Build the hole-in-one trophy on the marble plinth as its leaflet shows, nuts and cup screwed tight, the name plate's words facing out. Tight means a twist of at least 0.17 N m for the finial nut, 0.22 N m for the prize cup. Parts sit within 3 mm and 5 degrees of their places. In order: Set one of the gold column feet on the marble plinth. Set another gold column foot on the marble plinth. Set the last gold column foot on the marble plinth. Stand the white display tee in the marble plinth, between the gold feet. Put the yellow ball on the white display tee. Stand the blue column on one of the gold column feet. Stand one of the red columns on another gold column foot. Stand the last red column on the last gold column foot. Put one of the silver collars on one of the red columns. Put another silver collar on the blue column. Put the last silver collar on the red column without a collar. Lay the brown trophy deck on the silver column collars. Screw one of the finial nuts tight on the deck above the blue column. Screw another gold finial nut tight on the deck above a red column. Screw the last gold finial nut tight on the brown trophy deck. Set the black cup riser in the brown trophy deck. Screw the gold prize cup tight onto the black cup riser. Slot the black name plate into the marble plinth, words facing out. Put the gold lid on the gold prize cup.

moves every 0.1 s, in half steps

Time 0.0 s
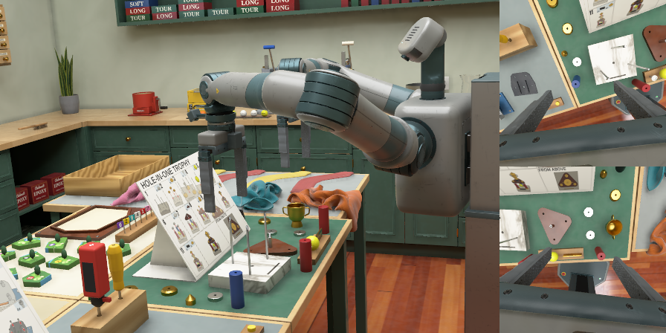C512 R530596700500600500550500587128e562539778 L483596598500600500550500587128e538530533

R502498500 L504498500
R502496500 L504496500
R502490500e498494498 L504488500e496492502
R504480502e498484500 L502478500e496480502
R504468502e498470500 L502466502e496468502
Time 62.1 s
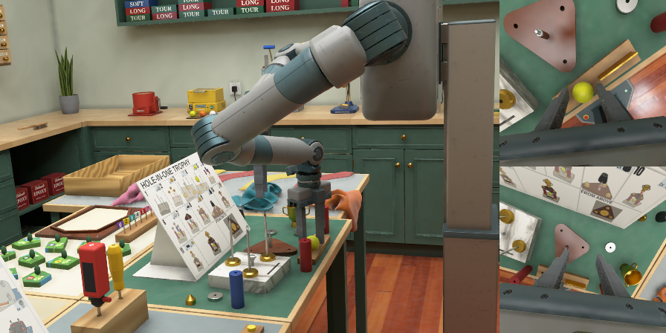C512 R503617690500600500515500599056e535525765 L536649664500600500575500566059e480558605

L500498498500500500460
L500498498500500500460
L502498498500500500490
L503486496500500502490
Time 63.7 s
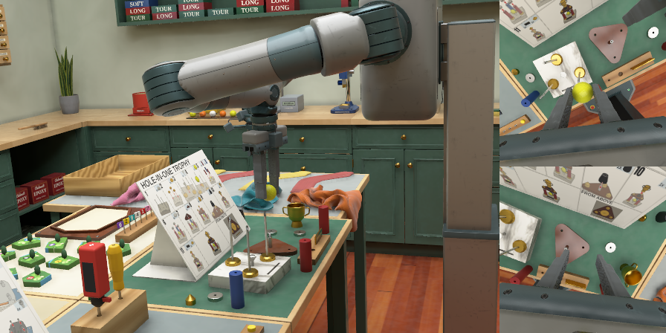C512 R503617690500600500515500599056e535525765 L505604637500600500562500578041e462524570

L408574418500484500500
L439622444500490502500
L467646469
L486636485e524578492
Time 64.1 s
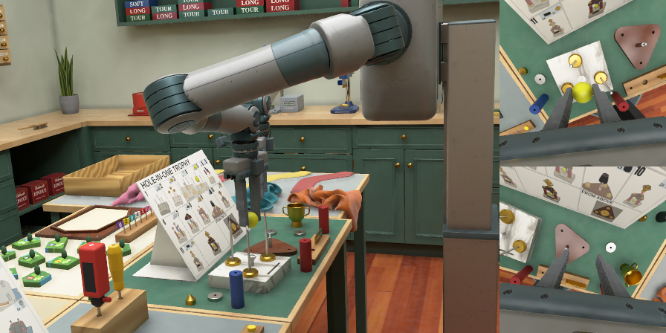C512 R503617690500600500515500599056e535525765 L495621628500600500558500582041e465530553

L499608496
L502570498
hold
hold
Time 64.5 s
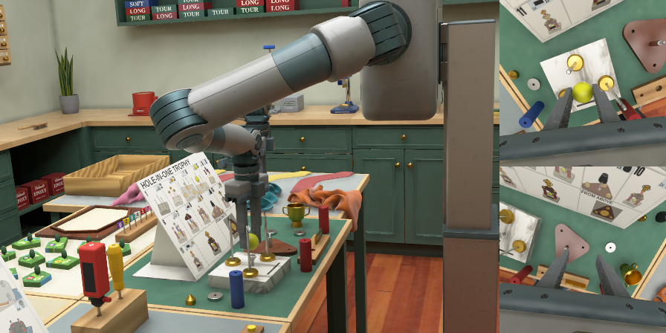C512 R503617690500600500515500599056e535525765 L495633628500600500558500582041e467538553

hold
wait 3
L502498502
hold
L502498502
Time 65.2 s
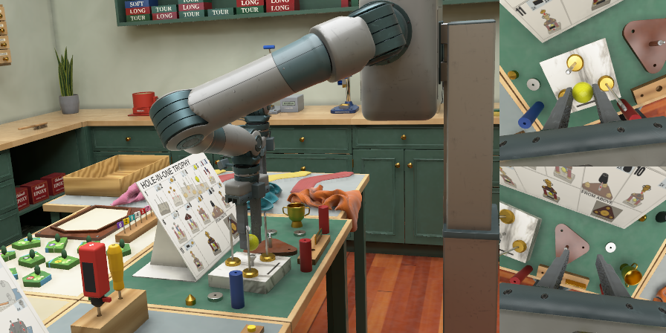C512 R503617690500600500515500599056e535525765 L495633628499600500558500582041e467538553

hold
hold
L502500500
L502506500
L502510500
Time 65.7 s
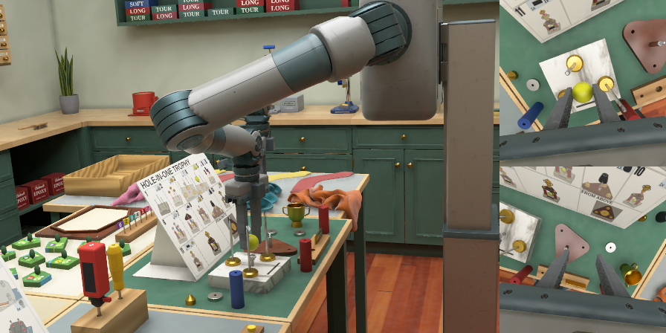C512 R503617690500600500515500599056e535525765 L495634629500600500558500582041e467538553

L502514500
L502512500
L504512499
L504510499
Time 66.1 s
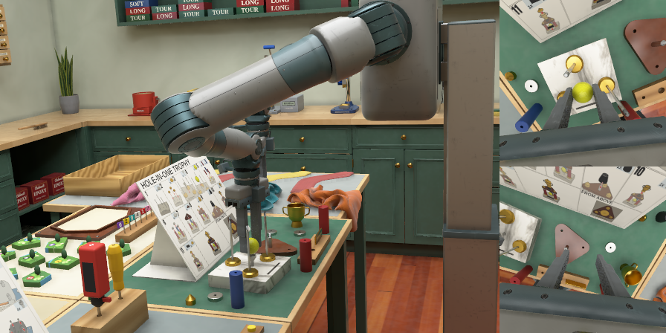C512 R503617690500600500515500599056e535525765 L495636629499600500558500582041e468540553

L504510499
L502506500
hold
hold
hold
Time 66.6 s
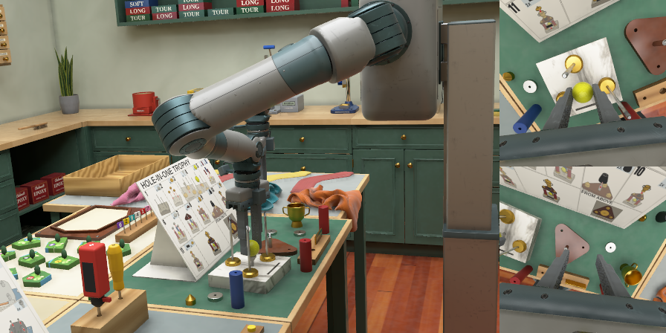C512 R503617690500600500515500599056e535525765 L495637629499600500558500582041e468541553

L502498498500500500516
hold
hold
hold
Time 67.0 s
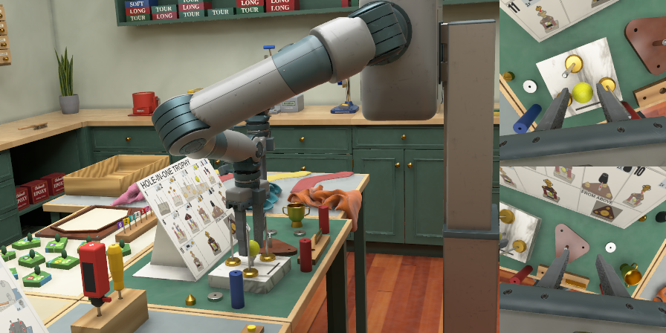C512 R503617690500600500515500599056e535525765 L495637629500600500558500582057e468541553

hold
L502484500
L502464500
L500426498500498500500e485454495
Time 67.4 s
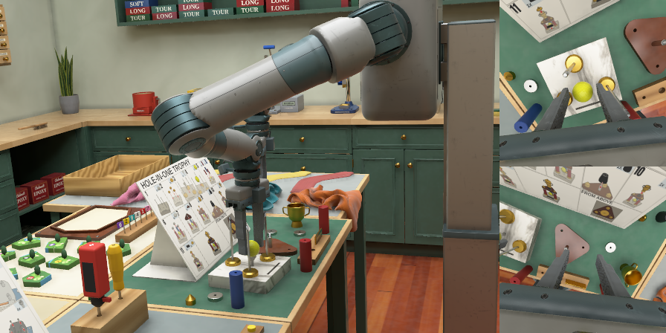C512 R503617690500600500515500599056e535525765 L495635629500600500558500582057e468540553

L501390494e480430488
L496364477500496500500e481412470
L494356458500492500500e488404445
L486372424498484500500
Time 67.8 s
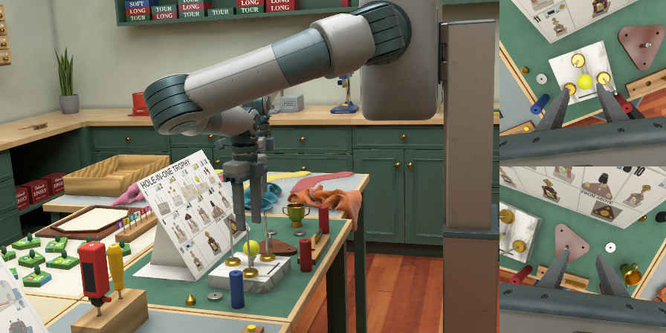C512 R503617690500600500515500599056e535525765 L494617626499600501556500583057e465528549

L479398392498478498500
L474438365498474498500
L471476350500470498500
L472524354500470500500
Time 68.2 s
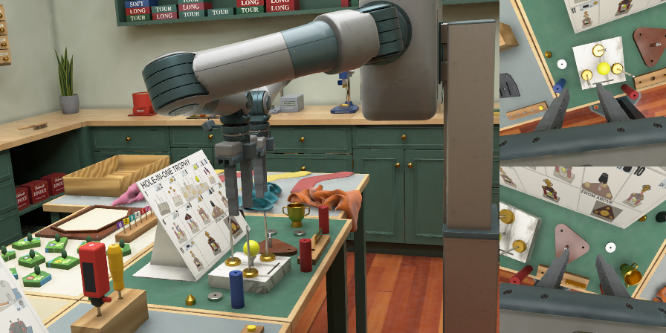C512 R503617690500600500515500599056e535525765 L490604608500600501545499589057e471518527

L476562369498472500500e577506372
L482594401498480500500
L488608433498486500500
L494598464
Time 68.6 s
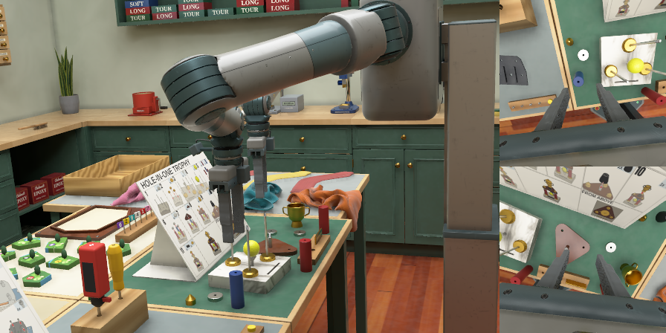C512 R503617690500600500515500599056e535525765 L486616590501600501533499594057e482521510

L499576484
L501544494
L502520498500500502500
hold
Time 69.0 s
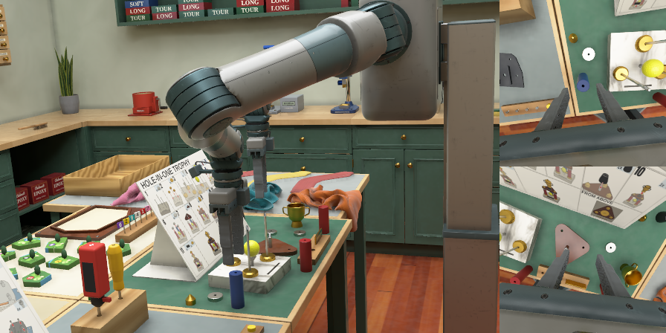C512 R503617690500600500515500599056e535525765 L486626588501600500532500595057e484526510

L502500500
hold
hold
L504516501
L504536501
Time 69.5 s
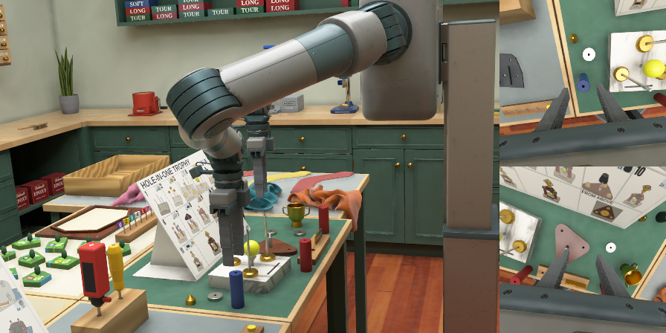C512 R503617690500600500515500599056e535525765 L486627588500600500532500595057e484526510

L506558501
L504568503e494534521
L504560503e494530521
L502546502e495522517
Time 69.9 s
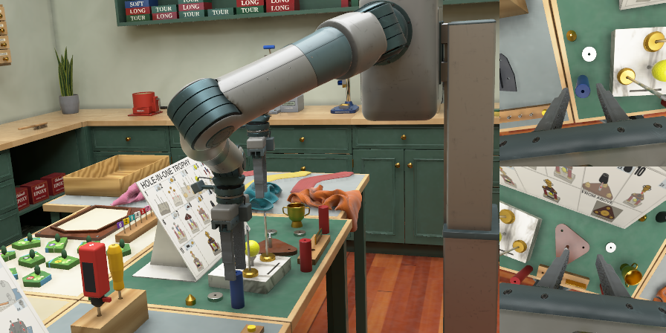C512 R503617690500600500515500599056e535525765 L486637588500600500532500595057e483531512

L502526500
hold
hold
hold
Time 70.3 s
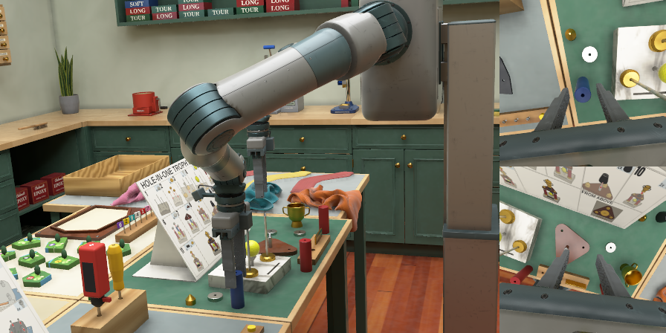C512 R503617690500600500515500599056e535525765 L486640588500600500532500595057e483533513

hold
L502498500500500500460
L502498500500500500460
L502498500500500500460
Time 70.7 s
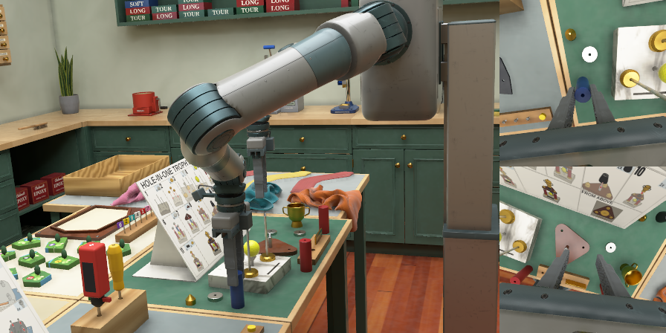C512 R503617690500600500515500599056e535525765 L486640588500600500532500595031e483533513

L502498500500500500490
L502488500500500500490
L502470500500500500490
L501436506
L501396514
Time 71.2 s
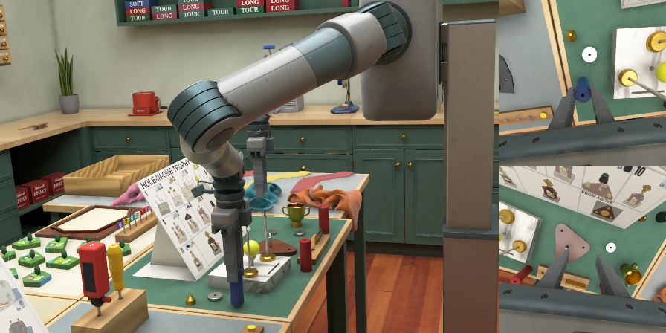C512 R503617690500600500515500599056e535525765 L486637588500600500532500595031e483531512

L501366529e481438503
L499350547e468430520
L497354569
L496362589498500500500
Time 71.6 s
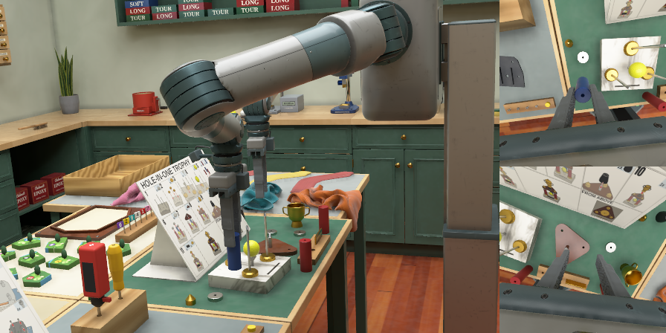C512 R503617690500600500515500599056e535525765 L486615594500600501532499595031e480521514

L494376609
L493388625
L491400635e432456636
L490408641e438454645
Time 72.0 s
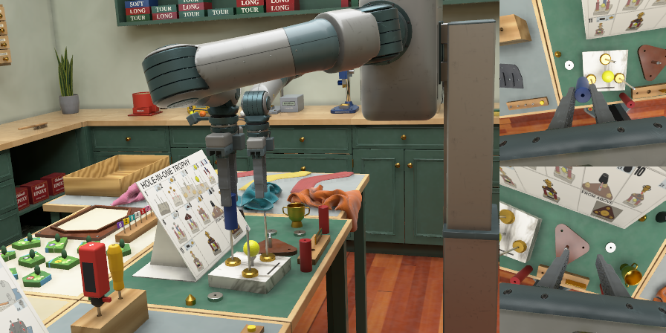C512 R502617690500600500515500599056e535525765 L484597612500600500532500595031e469514530

L492440633e450466637
L493488617
L496528587
L499546551
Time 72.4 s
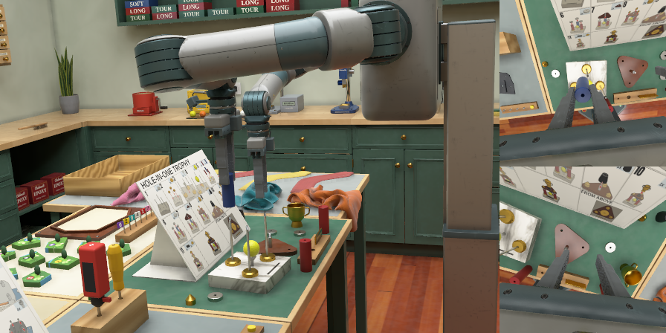C512 R503617690500600500515500599056e535525765 L482592631500600499532501595031e462511551

L500540522
L501524504
hold
L502502498
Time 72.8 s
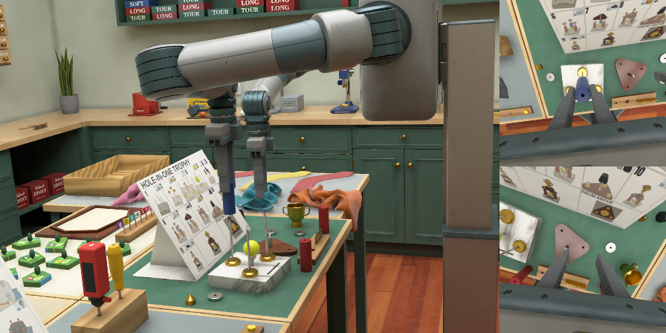C512 R503617690500600500515500599056e535525765 L482597634500600500532500595031e462515553

hold
hold
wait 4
L502502498
L502506498
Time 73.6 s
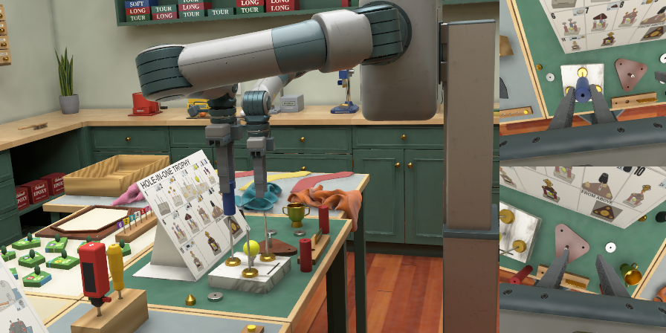C512 R503617690500600500515500599056e535525765 L482597634500600500532500595031e462515553

L502510498
L502510498
L502510498
L502510498
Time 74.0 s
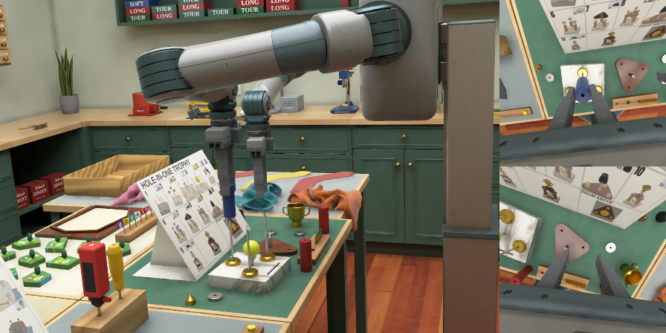C512 R503617690500600500515500599056e535525765 L482599634500600500532500595031e462516553

L502508498
hold
hold
hold
L502520500
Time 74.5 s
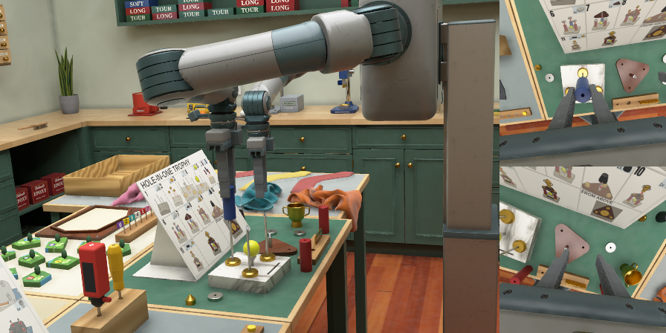C512 R503617690500600500515500599056e535525765 L482600634500600500532500595031e462517553

L502546500
L502584500
L502610500e511566508
L502622498e513570508
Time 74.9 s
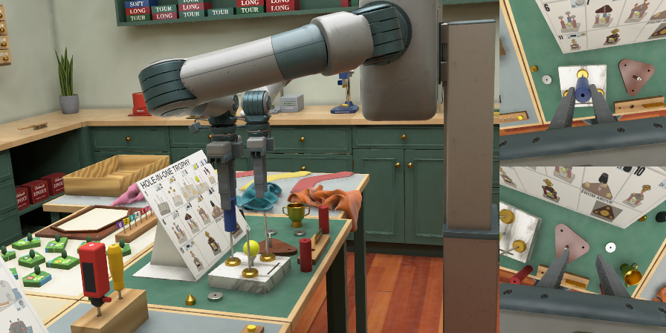C512 R503617690500600500515500599056e535525765 L482611634500600500532500595031e463524554

L502616498
L502588498
L502560498
L502530498
